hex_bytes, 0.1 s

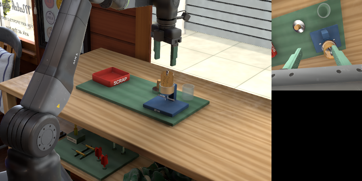R 113 569 1527, 0 100 1, 63 0 -78, 74. Base. Camera 754, 1 41 91, 100 -1 0

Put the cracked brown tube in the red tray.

7A689680780080080053A800800800
